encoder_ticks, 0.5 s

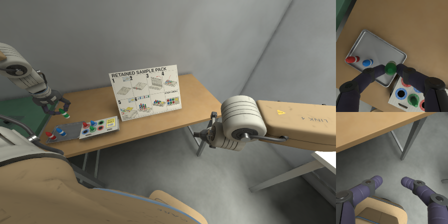R joints 96 -5 -100 99 -78 -29 -93, 422 10 126, 52 14 -84, 28 -96 1, 28, tips 0 -23 146, 0 22 146. L joints -3 128 -47 100 -31 10 -96, 220 721 157, 10 32 -94, 96 -29 0, 13, tips 0 13 146, 0 -16 146. Torso joints 498. Base. Camera 93 40 570, 63 31 -71, 44 -90 0
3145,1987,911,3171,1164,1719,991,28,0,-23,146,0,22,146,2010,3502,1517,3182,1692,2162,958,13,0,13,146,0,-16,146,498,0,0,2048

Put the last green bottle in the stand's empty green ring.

3145,1986,911,3171,1163,1718,993,29,0,-23,146,0,22,146,1770,3557,1871,3261,1522,2138,1383,1,0,3,142,0,0,140,498,0,0,2048
